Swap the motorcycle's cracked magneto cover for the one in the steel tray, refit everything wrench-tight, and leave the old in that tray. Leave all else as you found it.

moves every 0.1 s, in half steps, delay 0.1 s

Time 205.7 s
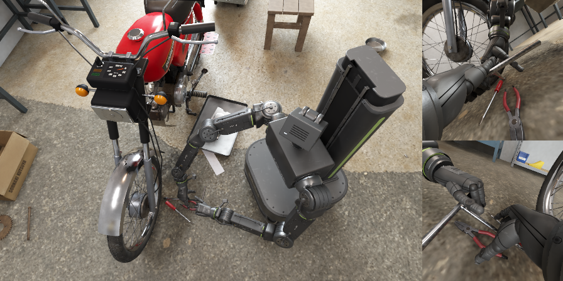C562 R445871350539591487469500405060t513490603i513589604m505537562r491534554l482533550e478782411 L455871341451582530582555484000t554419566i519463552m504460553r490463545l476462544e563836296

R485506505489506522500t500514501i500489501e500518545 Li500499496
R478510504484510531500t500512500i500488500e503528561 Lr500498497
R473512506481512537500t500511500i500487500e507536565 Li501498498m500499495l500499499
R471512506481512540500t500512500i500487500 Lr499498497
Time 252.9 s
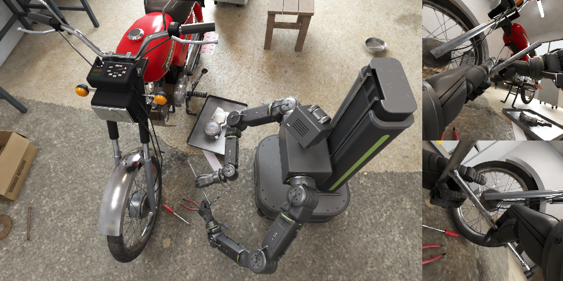C562 R457835357437578503426442465000t511545597i518521593m505538549r491536547l481535543e514809440 L471841343514519597578558478000t553419566i519460556m504460552r490462548l476462544e531803266

Ri505481480 B495489573
B495490566
B496491559
Rt508530477i505479476 B496492551
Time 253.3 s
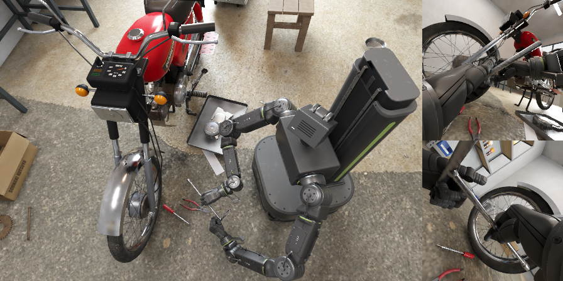C562 R467835332438578488436442449000t511545597i518522595m505538549r491536547l481535543e504809426 L484841321491519598581558496000t553419566i519460556m504460552r490462548l476462544e557803260

B497494542
B497495532
B499497522
B499498511
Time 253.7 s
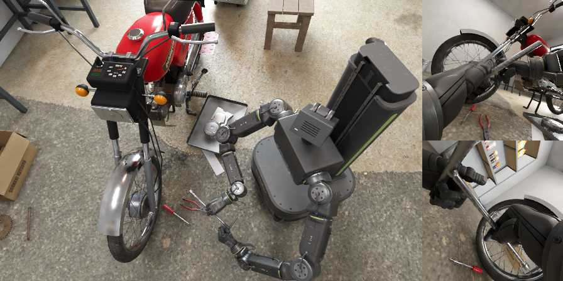C562 R473835320440578481443442442000t511545597i518521594m505538549r491536547l481535543e499809417 L492841311480519596581558505000t553419566i519460556m504460552r490462548l476462544e573803259

Ri505481478
hold
hold
R500500503500500500500 L500500503
R494510513501496496500 L495508512493496502500
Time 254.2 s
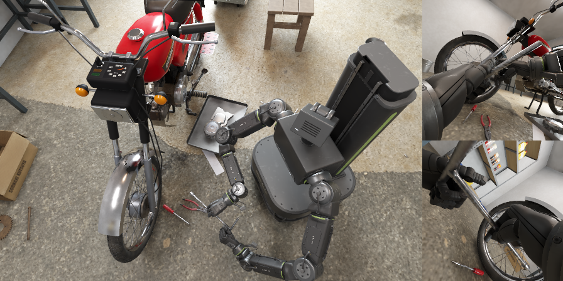C562 R474835319440578481443442442000t511545597i518521593m505538549r491536547l481535543e498809416 L492841310479519596581558506000t553419566i519460556m504460552r490462548l476462544e575803259

R486522525502492489500i505481480 L487518524485492505500
R479538540505486483500 L480530538476488509500
R471548552507482477500 L473538549468484512500i500500497m500499497r500499498
R469556560508478475500i506479476 L470542556464482511500
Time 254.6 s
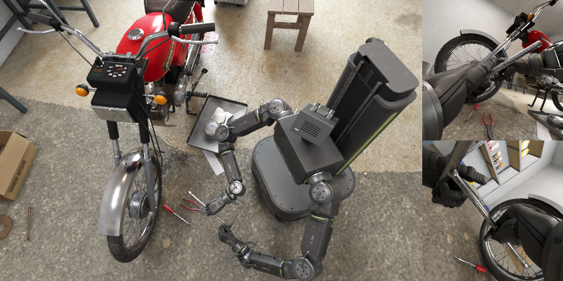C562 R472839323444580480442445440000t511545597i518522595m505538548r491536547l481535543e498809420 L491844314475525594579560505000t553419566i519460556m504460552r490462548l476462544e575804260

R466556563508476473500e485470575 L470542562461482511500i500500496m500499496r500499497
R466556563509476471500 L469542563462484510500i500500497m500499497r500499498
R465558565511474472500 L469542563461484508500
R463558566512474474500i505481478 L466542563462486507500i501500496m500499496r500499497
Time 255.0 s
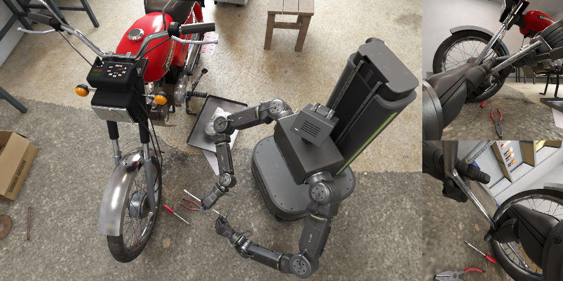C562 R467849332459589478443457430000t511545597i518521594m505537548r491536547l481535543e496806433 L485852323464541584575566500000t553419566i519460556m504460552r490462548l476462544e574810264

R463558566512474474500 L465540565461486505500
R460558566512474474500i505482480 L463540566461486505500
R460558566514472475500e474436512 L463540569461486505500
R460558566513472476500e467424492 L461542569460486503500m500499496
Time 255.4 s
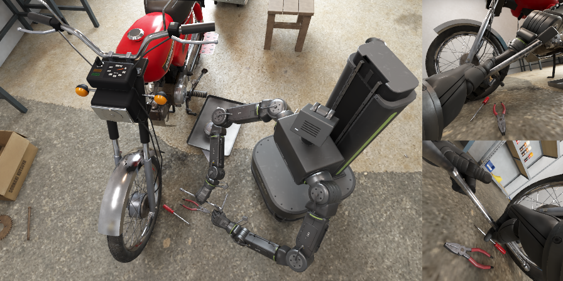C562 R461860343476595480448470420000t511545597i518521594m505537547r491536547l481535543e494799440 L479860334456557570574567491000t553419566i519460555m504460552r490462547l476462544e572817271

R459558565514472478500e461412463 L461544569463488502500
R463564558516476479500 L464552562466490502500l500499499
R466566548517480483500 L472560550472492502500i500500496r499499497
R478562531516486488500 L482562532m500499496
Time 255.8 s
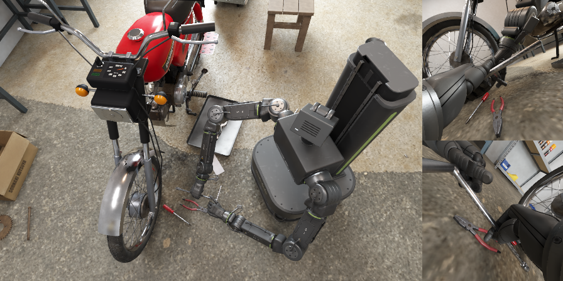C562 R455872354491599485459483411000t511546597i518521594m505537547r491536547l481535543e489787437 L472868345451569553573566483000t554419566i519460555m504460552r490462547l476462544e570827284

R488552516514490493500 L491554516
R496532505 L497536503
hold
R502502501503498500500
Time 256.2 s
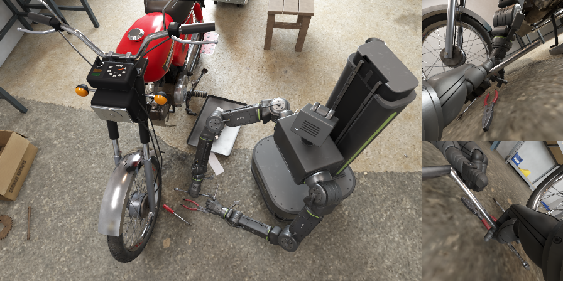C562 R452882358497600492464492407000t510546597i518521594m505537547r491536547l481535543e487784425 L469878349450573546574564479000t553418566i519460555m504460552r489462547l476462544e568831292

hold
hold
hold
Rt509528478i504483482m500500504
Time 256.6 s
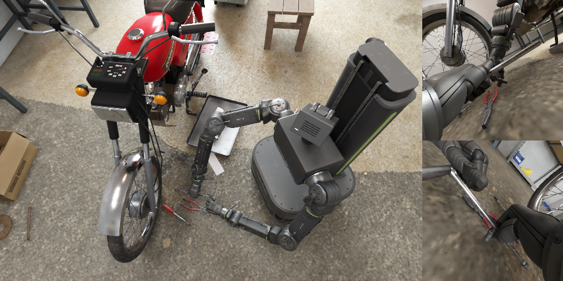C562 R452882358497600494464493407000t510546597i518521594m505537547r491536547l481535543e487784424 L469878348450573546574564479000t553419566i519460555m504460552r489462547l476462544e568831293

Rt507520488i502491493
Rt502503501i497515509m500500507r500499501
Rt501472510i494545513m500500510r500500503l501500501
Rt500455507i494557509m500499513r500499504l501499504
R501498498t502456505i495556504r500498506l500499504 Lr500498497
Rt502464498i500532497r500499503l500499503
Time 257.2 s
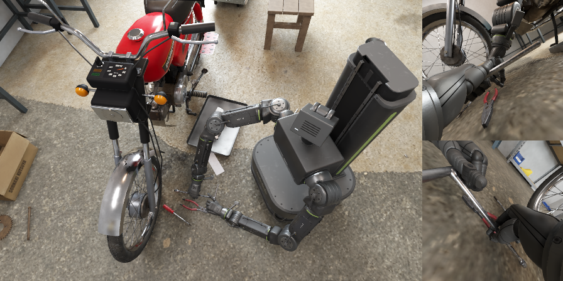C562 R452882358497600493464493407006t508527606i513555607m505537556r491536550l482534544e487784424 L469879348449573546574564479000t553419566i519461555m504460552r489462547l476462544e568831293

Rt503480497i501513497m500500505
Rr500500502l500500501
Ri500503499m500500504l500500501
hold
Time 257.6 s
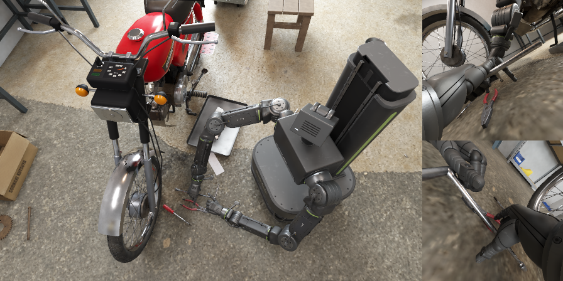C562 R452882358497600494465493407059t512491604i513588604m505536562r491534553l481533547e487784423 L469878348449573546573565479000t554419566i519461555m504460552r489462547l476462544e568831293

R506498500498500496500t500506501i500495501m501500500r500500501l501499503
R508492499498500490500t500510499i500490499m500500499
R514486499497498482500t500514493i500487493
R518480497495498475500t500513488i500486487m500500499e496476478
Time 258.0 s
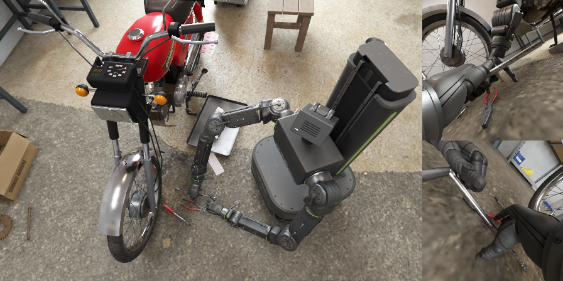C562 R453882358499600493465493407052t513495604i513583605m505537564r491534555l482532550e487783422 L469878348449573546573565479000t554419566i519461555m504460552r489462547l476462544e568831292

R523478499497498470500t500510488i500490488e496486489
R525478498496498468500t501511492i501490493e498492496
R524480500498498469500t501511496i501490498e500492494
R520484499497498473500t501510499i501490500e501496493
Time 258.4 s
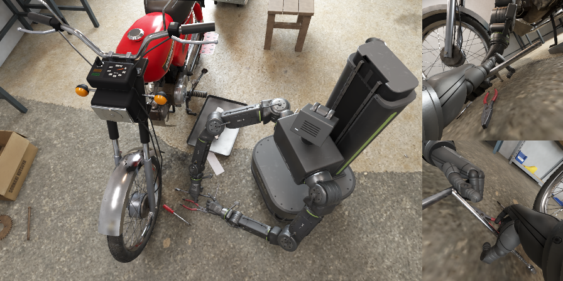C562 R457879358515598491465497406029t513510592i513567591m505537563r491534555l482532550e486779420 L469878348449573546573565479000t554419566i519461555m504460552r489462547l476462544e568831292

R514488499499498480500t500503500i501495500e501500496
Ri501496500
Ri500498500
Rt500501500
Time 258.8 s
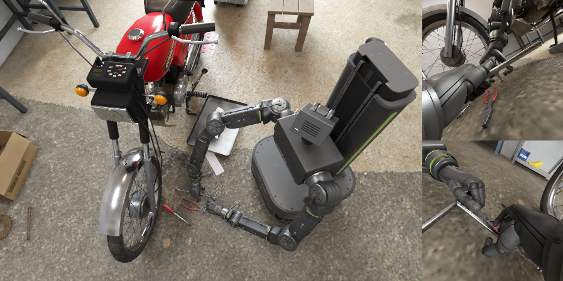C562 R460877357527596490466500406017t514518591i514558591m505537563r491534555l482532550e486779419 L469878348449573546574565479000t554419566i519461555m504460552r489462547l476462544e568831292

Rt501504500 Lr500499497l499500499
Rt500503499i500497499l500500499 Li500500497m500499497r500499498l499500500
Rt501509497i502491496m500500498r500500498l500500498
Rt500501500i500499500m499500500r500499500l500501500
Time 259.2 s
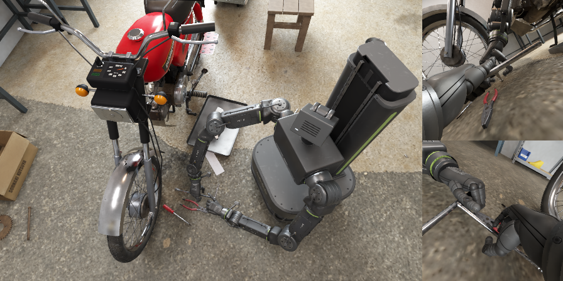C562 R460876357528595490466501406014t514520591i514556591m505537563r491534555l482532550e486779419 L469878348449573546574565479000t554419566i519461555m504460552r489463547l475463543e568831292

Ri499503501r500500501
Rm500500501 Li500499495m500499495r500498496l500499498
hold
hold
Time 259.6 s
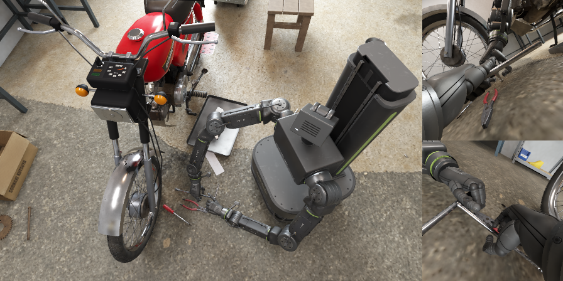C562 R460876357528595490466501406012t514522590i514556591m505537562r491534555l482533550e486779419 L469878348449573546574565479000t554419566i519461555m504460552r489463547l475463544e568831292

hold
hold
hold
R500500497
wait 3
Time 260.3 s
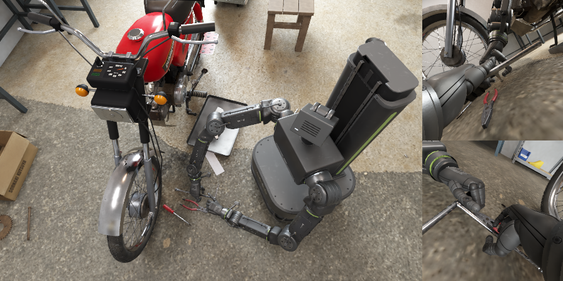C562 R460876357528595490466501406013t514522591i514556591m505537562r491534556l482533550e486779419 L469878348449573546573565479000t554419566i519461555m504461551r489463547l475463543e568831292

Rt500503500i500498500
Rt500505500i500495500
hold
Ri500495500
Rt500502500i500495500
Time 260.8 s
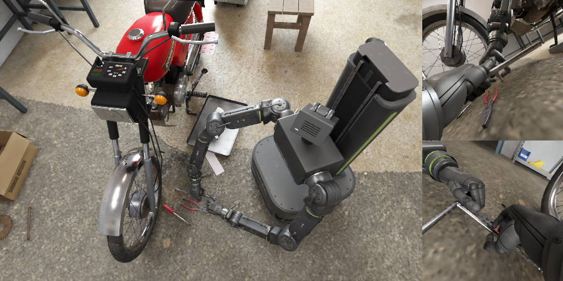C562 R460877357528595490466501406006t514526591i515552591m505537562r491534556l482533550e486779419 L469878348449573546573565479000t554419566i519461555m504461551r489463546l475463543e568831292

Ri500495500
Rt500502500i500495500
Rt500502500i500495500
Rt500501500i500495500
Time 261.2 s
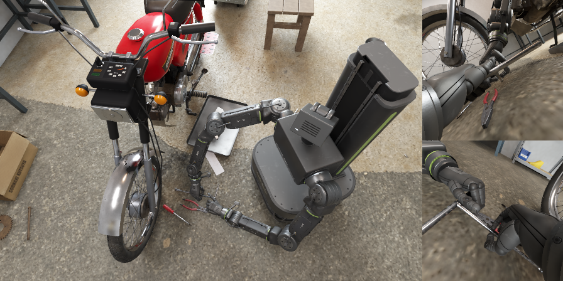C562 R460877357528595490466501406002t514528591i515547592m505537562r491534556l482533550e486779419 L469878348449573546573565479000t554419566i519461555m504461551r489463546l475463543e568831292

Rt501505497i501495497r500500499 Li500500497m500499497r500499498
Rt502517490i503485489m500500498r500500498l501500498
Rt504525481i506479479m500500497 Li501500495m500498495r500498496
Rt504526479i506477477r500500498 Li501499496r500498496
Rt505526481i506476476m500500497r500500498l500500498 Lm500499496r500499497
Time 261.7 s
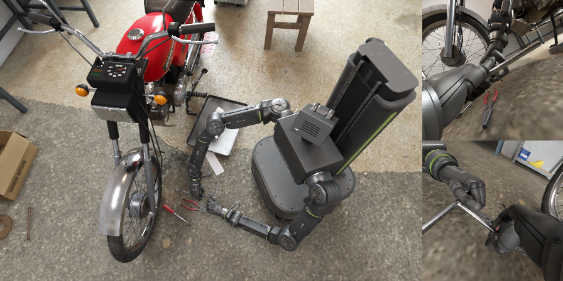C562 R460877357528595490466501406000t514533588i516541590m505537558r491534554l482533549e486779419 L469878348449573547574565479000t554419566i519461555m504460551r490463546l475463543e568831292

Rt505526481i506478478m500500498r500500498 Li500500498m500499498r500499499l501500500
Rt505526480i506478477r500500498l500500498 Li500500497
Rt506526478i507477475m500500498r500500498l501500498 Lm500499497r500499498
Rt506526477i507476474m500500498r500500498 L502500501m500499497r500499498
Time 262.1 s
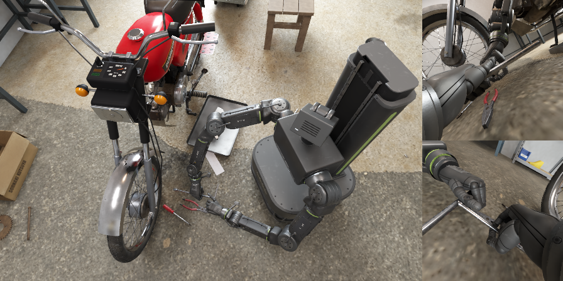C562 R460877357528595490466501406000t514535590i516541591m505538556r491534552l482533547e486779419 L469878348449573546574564479000t554419566i519461555m504460552r490463547l476463543e568831292

Rm500500498r500500498l500500498 Li500500495m500499495r500499496l499499498
Rm500500498r500501498
Ri507476473r500501498l500500498
Rr500501498l500501498 Li500500499m500500499r500500499l500500501
Li500496514m500499517r501500517l501500515
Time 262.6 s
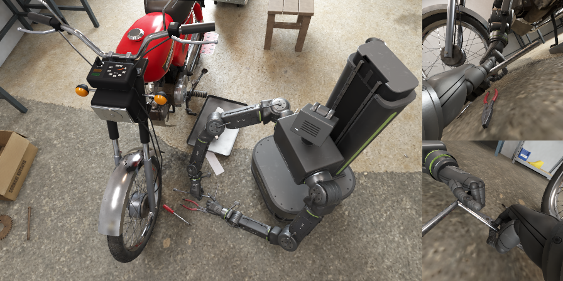C562 R460877357528595490466501406000t514535590i516542591m506538553r492535549l482533544e486779419 L469878348449573546574564480000t553419566i519461555m504460551r490463546l475463543e568831292

Rr500501499 Li500482528m500480537r500483537l500489528
Rl500501500 Li501471530m500468539r499475538l498480530
Rr500501499
Lr499486508l498488507
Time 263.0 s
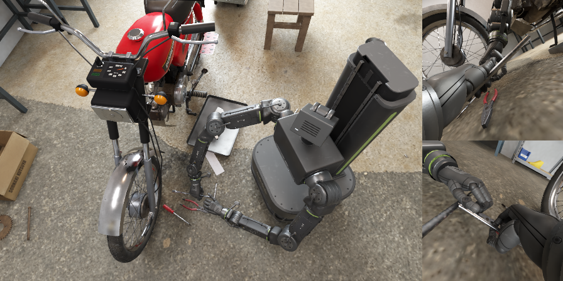C562 R460877357528595490466501406000t514535590i516542591m506538553r492535547l482535543e486779419 L469878348450573547574564479000t554419567i519448581m504447586r490453580l475456569e568831292

Rt503515489i503486488m500500501r500500501 Lt501500501r500491503l499494502
R500496500m500500502l501499501 Lm500499500
Rm500499502r500499502l501499502
Rt504519486i504483485
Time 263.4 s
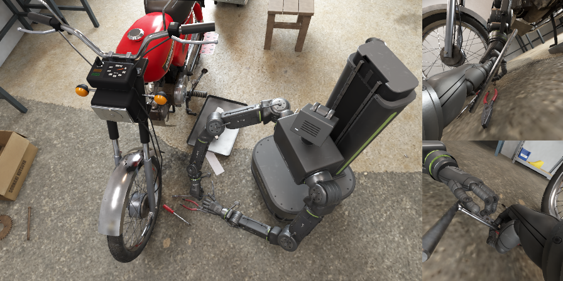C562 R460877357528595490466501406000t514535590i516542591m506538554r492536548l482535543e486779419 L469878348450573546574564479000t555420567i520433588m504429593r489436589l473443576e568831292

Rt507526477i507476473l500501500
Rm500501499r500501499 Lt500501500
Rl500501499
Rm500501498r500501498l500500499 Lt500500499
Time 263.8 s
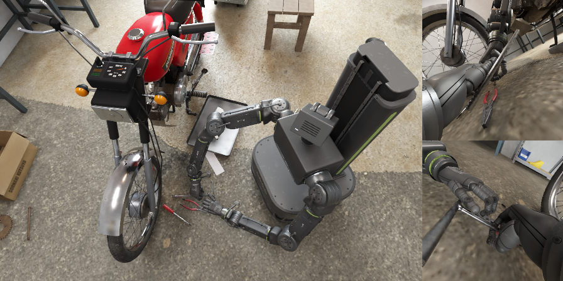C562 R460877357528595490466501406000t514535590i516542591m506537555r492535549l482535544e486779419 L469878348450573546574564479000t554420567i520433588m504429593r489435589l473442576e568831292

Rt504520485i504482484m500500499
Rt504519485r499500500
Rt504517487i504484486m500499501l500499501
Rt504518487r500500501 Lt500500501
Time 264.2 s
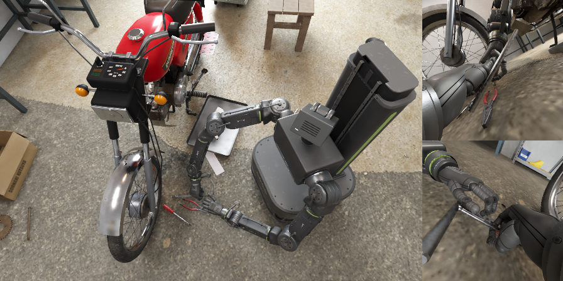C562 R460877357528595490466501406000t514535590i516542592m506538553r492536547l482535543e486779419 L469878348450573546574564479000t554420566i520433588m504429593r489435589l473442576e568831292

Rt504519486i504483485
Rt505520485i505482483m500500501 L500500500
Rt507526476i507475472 Lt499500500
Rm500501499r500500499l501501499
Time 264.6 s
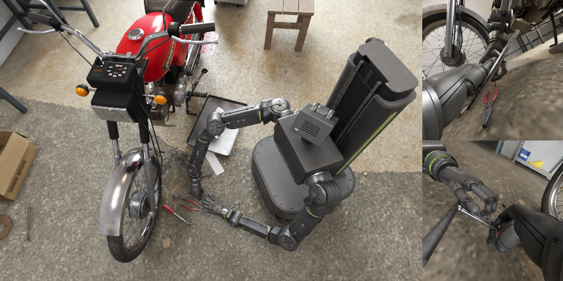C562 R460877357528595490466501406000t514535590i516542592m506537554r492536548l481534544e486779419 L469878348450573546574564479000t555420567i520433588m504429593r489435589l473442576e568831292

hold
hold
Rt504517487i504484486 L500482494
Rt504516488i504484487m500499501r500500501l500499501 L499462489
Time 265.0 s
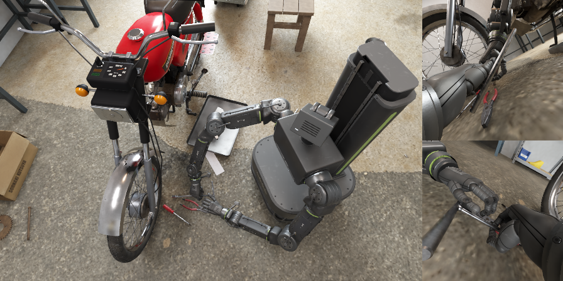C562 R460877357528595490466501406000t514536590i516542592m506538553r492536548l482535543e486779419 L469879348450573546574564479000t554420567i520433588m504429593r489435589l473442576e568831292

Rt503515489i503486488m500499502 L510436477
R500498500500500503500t506526476i507475472m500500501 L522414466
R503506500502500507500r500500499l500501500 L533396460
R504514498504500514500t507526476m500501499l500501499 L536382462
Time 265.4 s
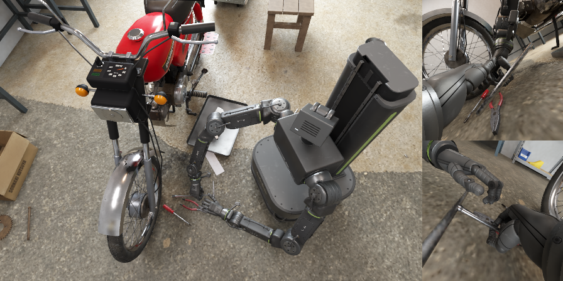C562 R460877357528596490466501406000t514535590i516542592m506537555r492536548l482534544e486779419 L471870345450573546574564479000t554420567i520433588m504429593r489435589l473442576e571829287

R507526498507500519500m500500499 L527372476
R507532498509500526500m500500499 L516370488
R507536498511502530500m500500499 L505384497
R507538498511502530500 L501410498
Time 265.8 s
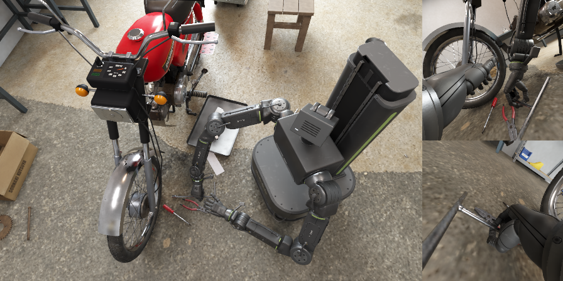C562 R460880357521598493466500406000t514536590i516542592m506538554r492536547l482535543e486781419 L475852340450573546574564479000t554420567i520433588m504429593r489435589l473442576e578825277

R507534498509502526500 L500444500
R505528497507500519500
R504522498505500512500
R501516498
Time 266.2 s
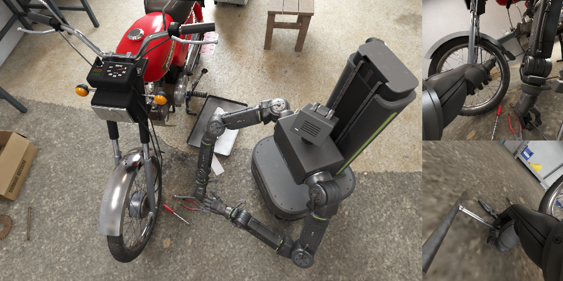C562 R461886357504600498465500406000t514536590i516542592m506538553r492536547l482535543e487785421 L476838340450573546574564479000t554420567i520433588m504429593r489435589l473442576e577823275

R500512500
hold
hold
R500500500
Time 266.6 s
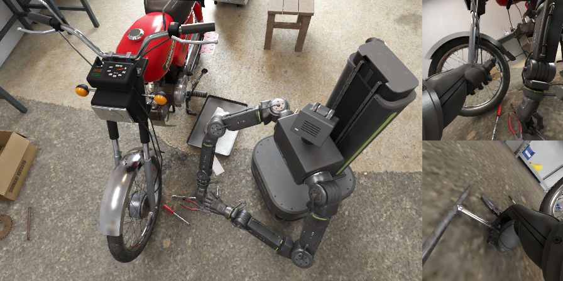C562 R461890356500600500465500406000t514536590i516542592m506538553r492536547l482535543e488788420 L475838340450573546574564479000t554420567i520433588m504429593r489435589l473442576e577822275

hold
hold
hold
hold
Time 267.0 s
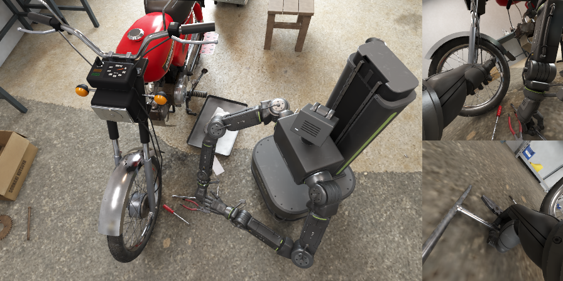C562 R461890356500600500465500406000t514536590i516542592m506538553r492536547l482535543e488788420 L475838340450573546574564479000t554420567i520433588m504429593r489435589l473442576e577822275

hold
R500496500
hold
R502496501
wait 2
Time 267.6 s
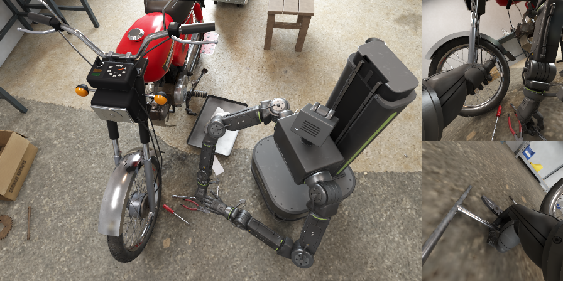C562 R461890356500600500465500406000t514536590i516542592m506538553r492536547l482535543e488788420 L475838340450573547574564479000t554420567i520433588m504429593r489435589l473442576e577822275

hold
Ri507475473
Rt505518485i505482482m500499502r500500501l500500501
Rt502501496i501500495m500500505r500497503l501498504
Rt500487500i498514499m500499509r500499504l500499504
Rt500485501i498516500r500499504l500499503
Ri498513500m499500506
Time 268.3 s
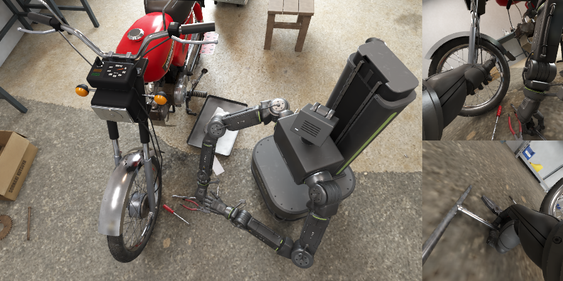C562 R461890357500600500465500406000t514535589i516543591m506537556r492534549l482534545e488788420 L475838340450573546574564479000t554420567i520433588m504429593r489435589l473442576e577822275

Rt500494501i499506500m499500503l500500501
Ri499502500m500500501r500500502l500500501
Ri500500501l500500501
Ri500499500l500500501
Ri500499500r500500502l501499502
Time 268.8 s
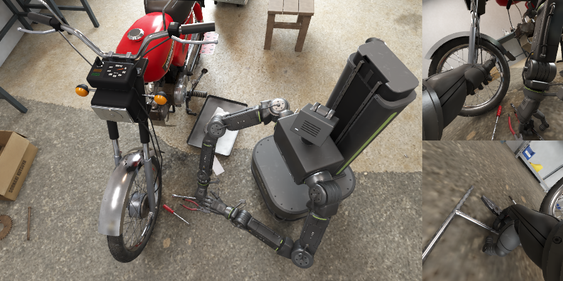C562 R461890357500600500465500406014t514521591i514558592m505537563r492534554l481534548e488788420 L475838340450573546574564479000t554420567i520433588m504429593r489435589l473442576e577822275

R500498500
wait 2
R500492500
R500482500
R500468500
R500454500
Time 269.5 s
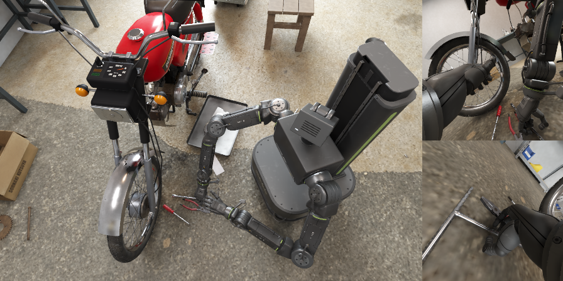C562 R461888356500600500465500406014t514521591i514558591m505537563r492534555l482533550e488787420 L475838340450573546574564479000t554420567i520433588m504429593r489435589l473442576e577822275

R500428500
R500404500
R500386500
R500380500
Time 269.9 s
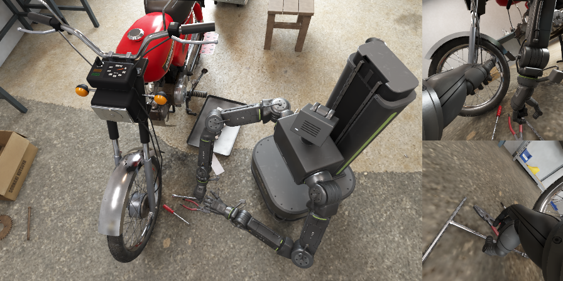C562 R461876356500600500465500406014t514521591i514558591m505537563r492534555l482533550e486777422 L475838340450573547574564479000t554420567i520433588m504429593r489435589l473442576e577822275

R502380501e500390506
R502384501e506400511
R500398500e509418514
R500418500e509438511
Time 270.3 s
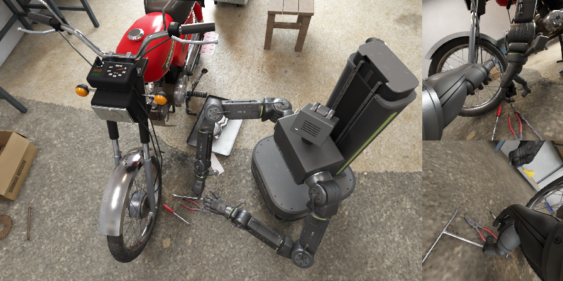C562 R461856356500600500465500406014t514521591i514558591m505537563r492534555l482533550e485758424 L475838340450573547574564479000t554420567i520433588m504429593r489435589l473442576e577822275

R502448501e507458504
R503474500e504476498
Re501494496
hold
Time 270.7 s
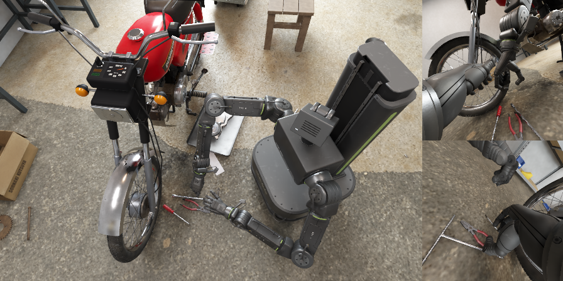C562 R461848357500600500465500406014t514521591i514558591m505537563r492534555l482533550e487750426 L475838340450573547574564479000t554420567i520433588m504429593r489435589l473442576e577822275

R503498500
hold
hold
hold
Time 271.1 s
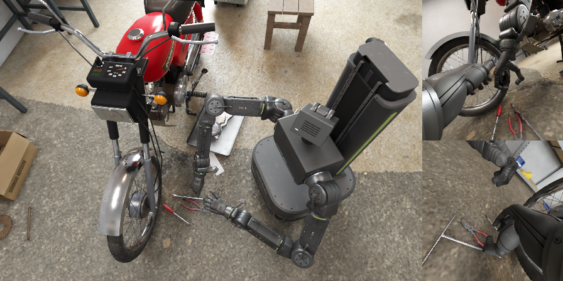C562 R461847356500600500465500406014t514521591i514558591m505537563r492534555l482533550e487750427 L475838340450573546574564479000t554420567i520433588m504429593r489435589l473442576e577823275

hold
hold
R500500500
hold
hold
R502500501
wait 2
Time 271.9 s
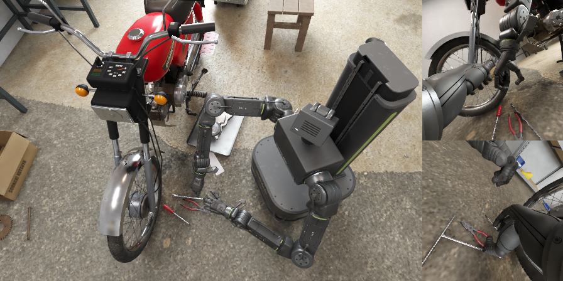C562 R461848356500600500465500406014t514521591i514558591m505537563r492534555l482533550e487750426 L475838340450573546574564479000t554420567i520433588m504429593r489435589l473442576e577823275

hold
B500500498
B500498492
B499496480
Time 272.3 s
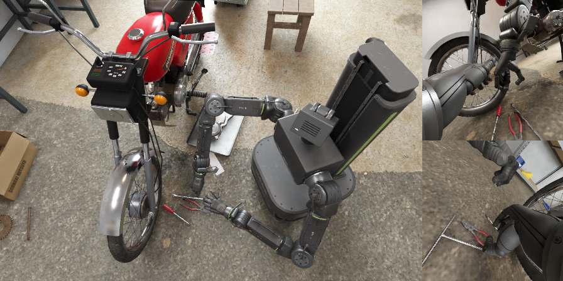C562 R461848357500600500465500406014t514521591i514558591m505537563r492534555l482533550e487750427 L475838340450573547574564479000t554420567i520433588m504429593r489435589l473442576e577823275

B499494467
B499493455
B499491445
B498489436
